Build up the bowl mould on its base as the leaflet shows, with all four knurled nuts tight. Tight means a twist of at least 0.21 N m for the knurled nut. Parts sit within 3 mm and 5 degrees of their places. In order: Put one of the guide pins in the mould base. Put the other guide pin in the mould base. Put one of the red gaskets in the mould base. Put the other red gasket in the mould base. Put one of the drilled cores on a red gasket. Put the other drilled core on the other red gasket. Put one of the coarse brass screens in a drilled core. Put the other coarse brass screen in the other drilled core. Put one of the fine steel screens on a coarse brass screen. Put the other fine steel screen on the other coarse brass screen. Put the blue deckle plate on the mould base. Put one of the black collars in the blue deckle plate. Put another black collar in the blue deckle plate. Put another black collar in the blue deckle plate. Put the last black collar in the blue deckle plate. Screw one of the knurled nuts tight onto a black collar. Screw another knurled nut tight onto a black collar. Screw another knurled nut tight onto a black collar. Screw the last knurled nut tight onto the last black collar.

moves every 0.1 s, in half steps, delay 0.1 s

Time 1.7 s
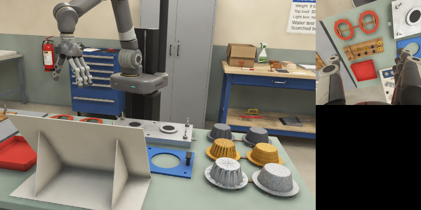C519 R406567537500600500588500453152t500408676i530590678m500590678r470590678e449463619

hold
Ri500503499r500503499
Ri500513494r500513494
Ri500520490r500520490
Ri500527483r500527483
Ri500521485r500521485
Ri500513490r500513490
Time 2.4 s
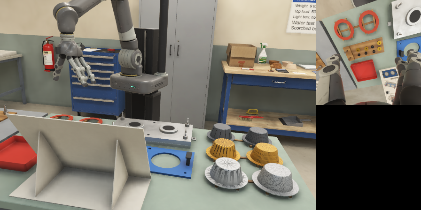C519 R406567537500600500588500453152t500407676i530615665m500590678r470615665e449463619

Ri500507494r500507494
hold
Rt500501500m500499500
R492498498t500509500m500491500
R477498493t500512500i500502498m500488500r500502498
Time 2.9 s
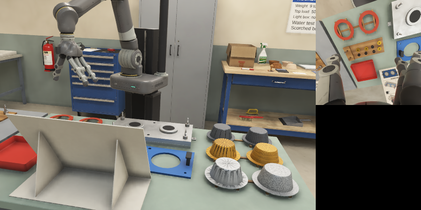C519 R406567537500600500588500453152t500408676i530622659m500589678r470622659e449463619

R454506486499502498500t500511499m500489499
R427520477t500509499m500490499
R411538475499502498500t500507500m500489500
R410554473499502498500t500507500m500488500
R411562475496502498500t500507500m500488500
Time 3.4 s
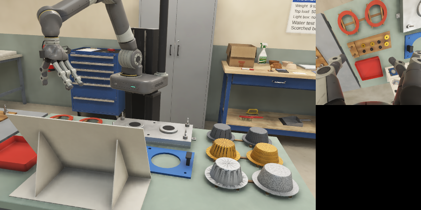C519 R389573532502600500588499452122t500424676i530622660m500569678r470622660e441468611

R413568474t500507500m500488500
R416572475497502499500t500508500m500488500
R420576477t500508499m500488500
R433578480497502499500t500509499m500488500
R450580484t500509500m500488500
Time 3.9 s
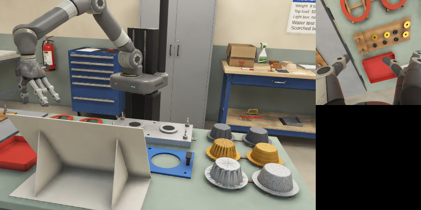C519 R366593526504600499587496450092t500435676i530622660m500550678r470622660e423482597

R470574490t500510500m500488500
R488562496t500510500m500488500
R497546499t500510500m500488500
R500528500t500511500m500489500
R500514500t500512500m500495500
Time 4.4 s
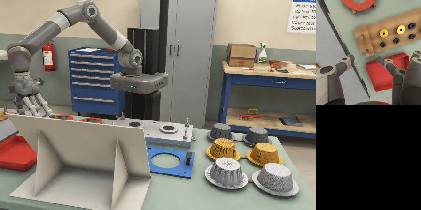C519 R360609524504600498586495450060t500449676i530622660m500532678r470622660e414492591

Rt500512500m500496500
Rt500512500
Rt500512500
Rt500501500m500498500
Rt500508498i500501499m500486496r500501499
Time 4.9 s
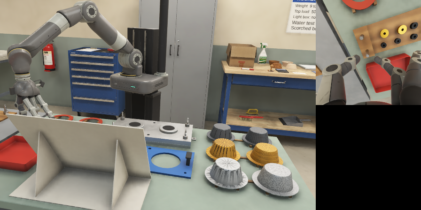C519 R360611524504600498587496450038t500465676i530622660m500527678r470622660e414493591

R500506500t500505500i500503497m500501500r500503497
R500520500m500504501
R500530500t500503501i500505496r500505496
R500530500
R501522502t500501500i500503497r500503497
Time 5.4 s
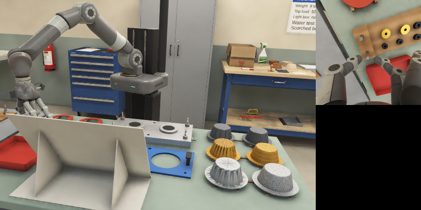C519 R360615524504600498587496450032t500471676i530623659m500526678r470623659e413494590

R501514502
R500508500
hold
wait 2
R500502500t500505500m500495500
hold
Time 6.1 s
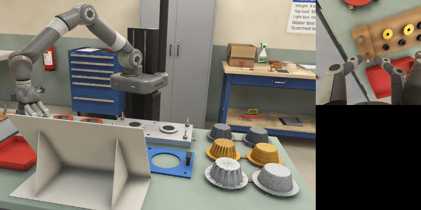C519 R360618524504600498587496450032t500471676i530625657m500527678r470625657e412496589

Rt500505500m500495500
Rt500505500m500495500
Rt500505500m500495500
Rt500505500m500495500
Rt500505500m500495500
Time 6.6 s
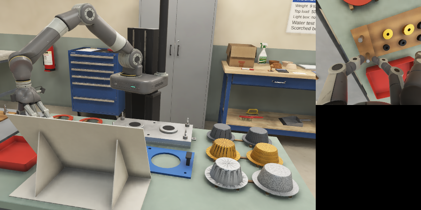C519 R360618524504600498587496450018t500478676i530625657m500519678r470625657e412496589

Rt500505500m500495500
Rt500505500m500495500
Rt500502499m500496498
Rt500507497i500495504m500488495r500495504
Rt500512494i500493506m500480490r500493506
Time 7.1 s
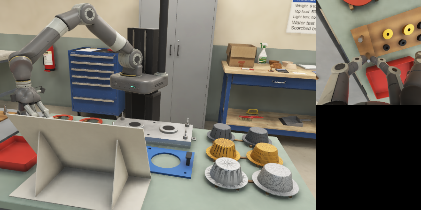C519 R360618524504600498587496450009t500483676i530625657m500515679r470625657e412496589

Rt500514494i500492506m500479490r500492506
Rt500514494i500492506m500478490r500492506
Ri500492506r500492506
R500500500i500492505r500492505
Ri500492505r500492505
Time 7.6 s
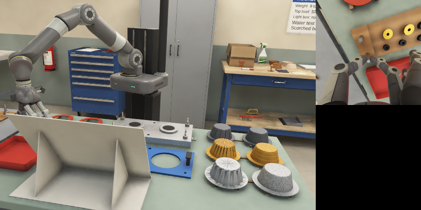C519 R360618524504600498587496450006t500484675i530614666m500513678r470614666e412496589

Ri500492505r500492505
Ri500492505r500492505
R500498500i500492505r500492505
R500488500i500492504r500492504
R500474500
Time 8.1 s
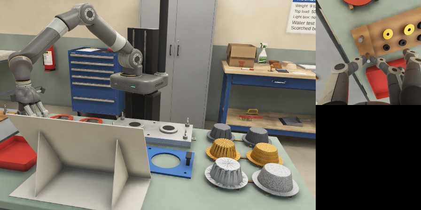C519 R360618524504600498587496450006t500484675i530602673m500513678r470602673e412496589

R500462500
R501454502
R507452503
R517456504
R540468508
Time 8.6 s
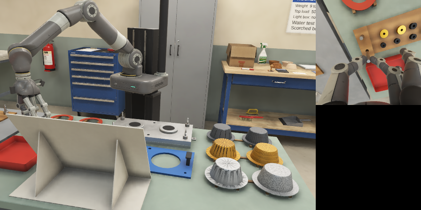C519 R361608524504600498587496450006t500484675i530596676m500513678r470596676e414491592

R565480514
R584490518
R598496521
R604500523
R604500523
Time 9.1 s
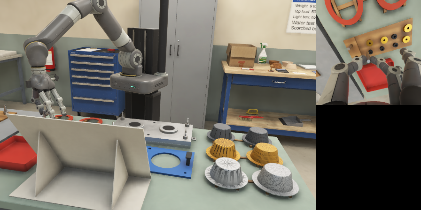C519 R379603528503600497587496450006t500484675i530596676m500513678r470596676e425480597

R602500524
R602500524
R602498524
R601498522
R602500524
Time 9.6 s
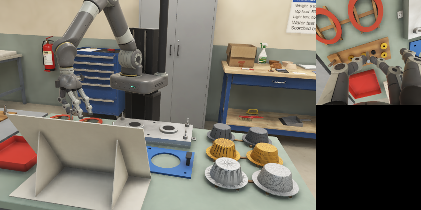C519 R408603534503600497587496450006t500484675i530596676m500513678r470596676e439471604

R602500524
R604498523
R603498521
R601500522
R602500524
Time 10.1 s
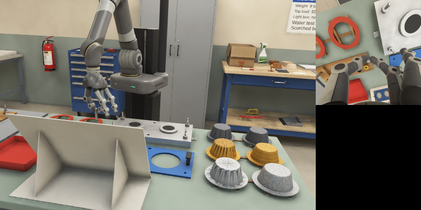C519 R436603541503600498586496450006t500484675i530596676m500513678r470596676e451466611

R602500524
R604500523
R603500521
R602500524
R602498524
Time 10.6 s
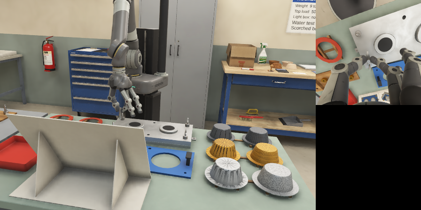C519 R465604547503600498586496450006t500484675i530596676m500513678r470596676e460463617

R601500522
R600506520
R595514521
R583518519
R566520515
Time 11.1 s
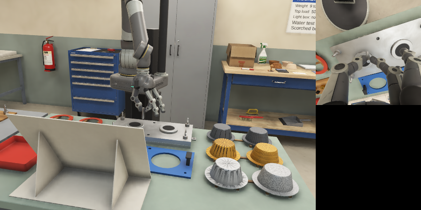C519 R493605553503600498586496450006t500484675i530596676m500513678r470596676e466463617

R542518511
R523514507
R510506501
R503502501
hold
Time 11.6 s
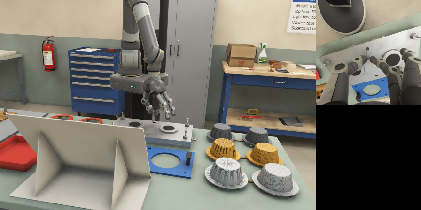C519 R503609555503600498587496450006t500484675i530596676m500513678r470596676e470464612

hold
R503502508501500497500
R504508514500500496500
R503510512
R504508507499500498500
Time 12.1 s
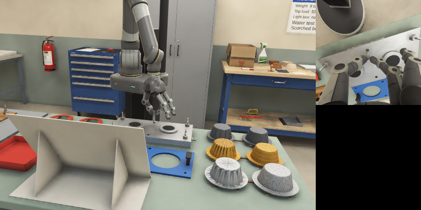C519 R504610557505600498586494450006t500484675i530596676m500513678r470596676e469464612

R502506503
R501506502
R500506500
R500506500
hold
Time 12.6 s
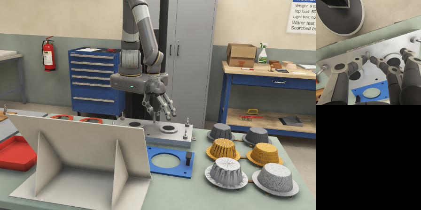C519 R505612558506600497586493450006t500484675i530596676m500513678r470596676e470465611

hold
hold
R500502500
R500506500
R500510500
R500510500
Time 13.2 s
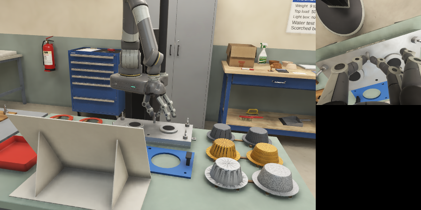C519 R505613558506600497586493450006t500484675i530596676m500513678r470596676e470465610

R498510501
R498510501
R500510500e510504494
R500508500
R501506502
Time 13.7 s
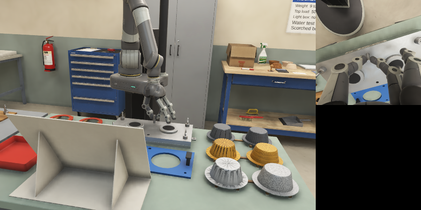C519 R504616558506600497586493450006t500484675i530596676m500513678r470596676e471466608

hold
R500502500
hold
hold
Rt500507497m500489496
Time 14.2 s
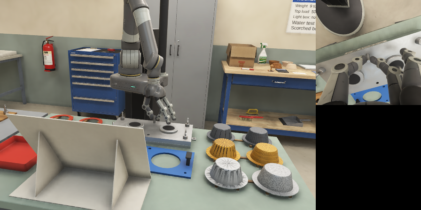C519 R505617558506600497586493450006t500484675i530596676m500513678r470596676e471466607

R500498500t500500501m500499500
R500488500t500498500m500501500
R500476500t500497500m500502500
R500466500t500497499m500503499
R497464499t500492500i500508496m500508500r500508496
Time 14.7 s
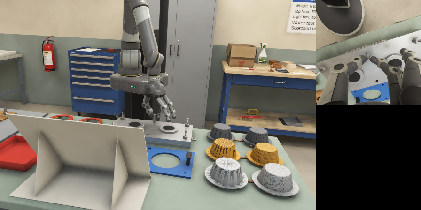C519 R505613558506600497586493450011t500481676i530596676m500516678r470596676e471465610

R485476498t500491500i500517491m500510500r500517491
R466490495i500517490r500517490
R438498491i500516489r500516489
R415500489t500498500i500512490m500502500r500512490
R403500488i500509492r500509492
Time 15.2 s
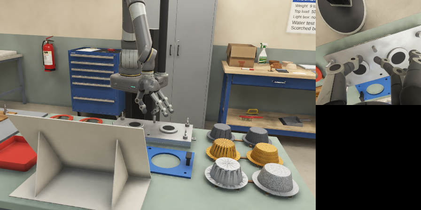C519 R495609556506600497586493450030t500472676i530617664m500526678r470617664e468463616

R394500486501500502500t500499500i500506495r500506495
R394500486
R394500486
R394500486
R392500485
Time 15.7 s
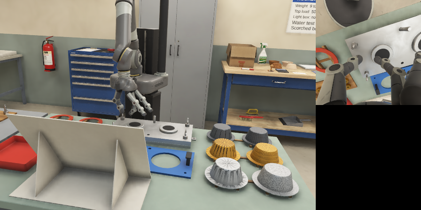C519 R466609553506600498586493450032t500471676i530625657m500526678r470625657e460463616

R392500485
R394502486
R394500486
R394500486
R394500486499500503500
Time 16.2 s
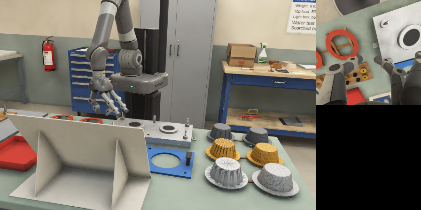C519 R436609549506600498587493450032t500471676i530625657m500526678r470625657e450465613

R394500486
R394500486
R394500486499502503500
R394500486
R394500486
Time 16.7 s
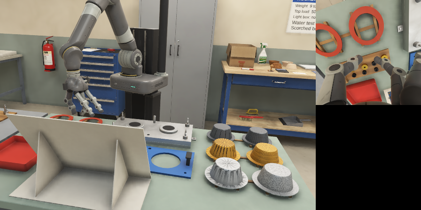C519 R407609545505600498586494450032t500471676i530625657m500526678r470625657e439470608

R394500486
R394500486
R394500486499500503500
R399500485
R413502488
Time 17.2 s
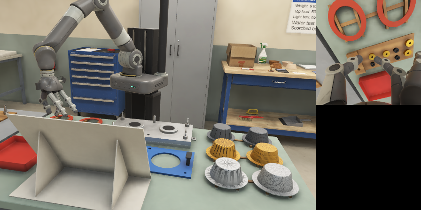C519 R378609541505600498587495450032t500471676i530625657m500526678r470625657e425477603

R428502491
R449506494
R472510496
R489506497
R497502499
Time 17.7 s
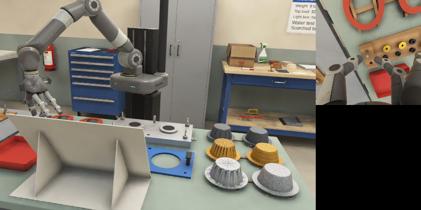C519 R363610539505600498586495450032t500471676i530625657m500526678r470625657e415485600

hold
hold
R501512502
R503526501
R503530501
R500526500
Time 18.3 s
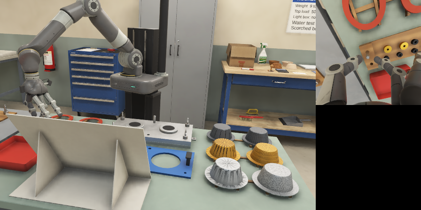C519 R363613539504600497586495450032t500471676i530625657m500526678r470625657e414486599

R500518500e500508488
R500510500
hold
hold
hold
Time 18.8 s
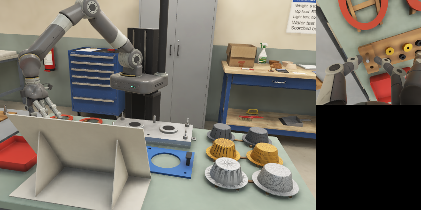C519 R363618539504600498586495450032t500471676i530625657m500526678r470625657e414488597

R498502501t500505500m500495500
R497504499
Rt500505500m500495500
R500500500t500505500m500495500
Rt500505500m500495500
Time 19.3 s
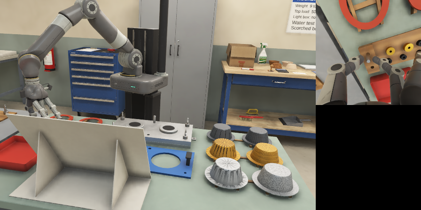C519 R363618539504600497586495450022t500476676i530625657m500521678r470625657e413488597

Rt500505500m500495500
Rt500505500m500495500
Rt500505500m500495500
Rt500505500m500495500
Rt500502499m500496498
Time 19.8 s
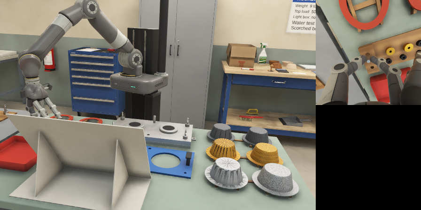C519 R363618539504600497586495450009t500483676i530625657m500515679r470625657e414488597

Rt500507497i500495505m500488494r500495505
Rt500512494i500493506m500480490r500493506
Rt500513494i500493506m500479490r500493506
Rt500513494i500492506r500492506
Ri500492506m500479491r500492506
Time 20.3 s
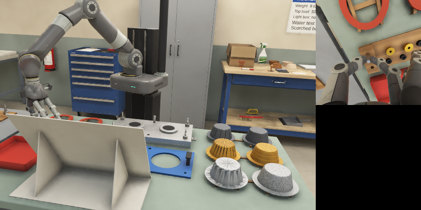C519 R363618539504600497586495450006t500484675i530618663m500513677r470618663e414488597

Ri500492506r500492506
Ri500492505r500492505
Ri500493504r500493504
hold
R500498500i500494503r500494503
R500488500i500494503r500494503
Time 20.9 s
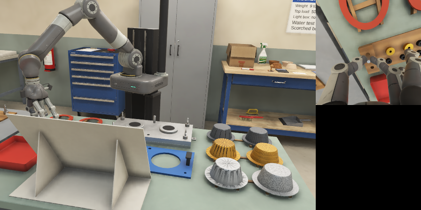C519 R363618539504600497586495450006t500484675i530605672m500513678r470605672e414488597

R500476500i500494503r500494503
R500462500i500495502r500495502
R503456501i500495502r500495502
R511452498
R524454497
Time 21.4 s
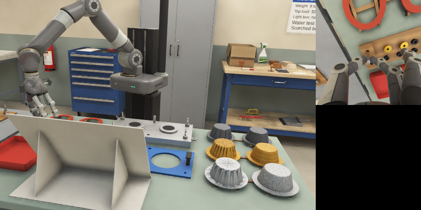C519 R363611539504600497586495450006t500484675i530596676m500513678r470596676e416485599

R547454492
R569454490
R587458488
R598464486
R601478484
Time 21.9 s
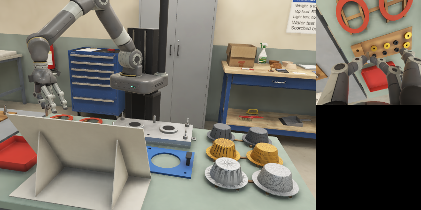C519 R378598537504600497586495450006t500484675i530595676m500513678r470595676e427476604

R603492483
R604498485
R604500485
R604500485
R604500485
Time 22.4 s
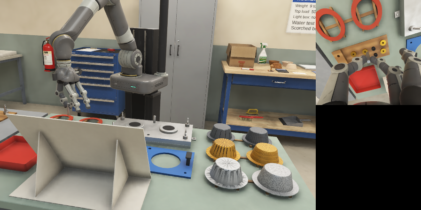C519 R406596532504600497586496450006t500484675i530595676m500513678r470595676e440470607

R604500485
R604498485
R604498485
R604500485
R601500484
